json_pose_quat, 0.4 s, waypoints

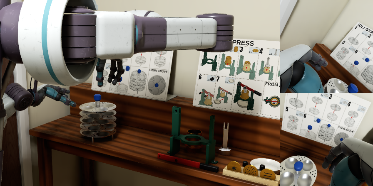R 653 -42 279, 8 20 -98, 93 -38 0, 46, tips 21 25 153, 34 91 155, 9 91 154. L 648 130 192, 60 -70 -38, -78 -62 -8, 116, tips 21 10 153, 34 -126 155, 9 -127 155. Base. Camera -841 -627 625, 93 28 -24, 29 -96 1
{"right": {"position": [0.653, -0.042, 0.279], "rotation": [0.060, -0.825, -0.555, -0.087], "gripper": 0.046, "thumb": [0.021, 0.025, 0.153], "index": [0.034, 0.091, 0.155], "middle": [0.009, 0.091, 0.154]}, "left": {"position": [0.648, 0.130, 0.192], "rotation": [0.210, 0.740, -0.380, 0.514], "gripper": 0.116, "thumb": [0.021, 0.010, 0.153], "index": [0.034, -0.126, 0.155], "middle": [0.009, -0.127, 0.155]}, "base": [0.000, 0.000, 0.000]}

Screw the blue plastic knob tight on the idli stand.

{"right": {"position": [0.653, -0.045, 0.279], "rotation": [0.060, -0.825, -0.555, -0.086], "thumb": [0.021, 0.025, 0.154], "index": [0.034, 0.091, 0.154]}, "left": {"position": [0.648, 0.128, 0.192], "middle": [0.009, -0.126, 0.155]}}
